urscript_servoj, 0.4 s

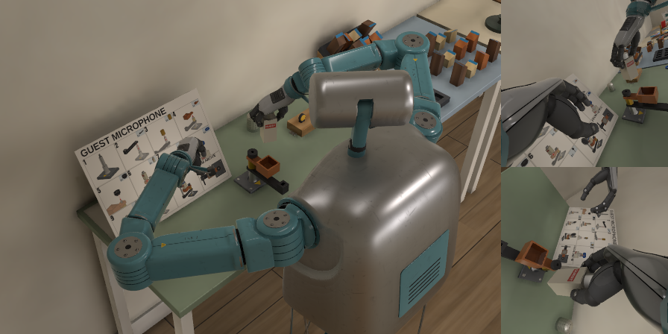R joints 111 54 -100 123 67 -52 9, 511 -162 224, 36 -20 -91, 47 88 -1, 34, tips 16 21 124, 24 71 125, 6 71 125. L joints 88 58 -83 119 71 -31 34, 507 99 222, 9 -45 -89, -75 56 -36, 37, tips 15 -20 125, 24 -73 125, 6 -73 125. Torso joints 269. Base. Camera -507 873 1379, 53 -50 -68, -69 -72 0
servoj([1.9443, 0.9451, -1.7470, 2.1433, 1.1661, -0.9160, 0.1537]) # right
rq_move(164) # right
set_thumb([0.016, 0.021, 0.124]) # right
set_index([0.024, 0.071, 0.125]) # right
set_middle([0.006, 0.071, 0.125]) # right
servoj([1.5346, 1.0145, -1.4522, 2.0731, 1.2341, -0.5419, 0.5904]) # left
rq_move(156) # left
set_thumb([0.015, -0.020, 0.125]) # left
set_index([0.024, -0.073, 0.125]) # left
set_middle([0.006, -0.073, 0.125]) # left
set_torso([0.269])
set_base([0.000, 0.000, 0.0000])

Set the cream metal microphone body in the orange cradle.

servoj([1.9393, 0.9387, -1.7232, 2.1968, 1.3652, -0.8274, -0.1582]) # right
rq_move(204) # right
set_thumb([0.017, 0.047, 0.117]) # right
set_index([0.023, 0.058, 0.122]) # right
set_middle([0.006, 0.057, 0.121]) # right
rq_move(157) # left
set_index([0.023, -0.072, 0.125]) # left
set_base([0.000, 0.000, -0.0001])
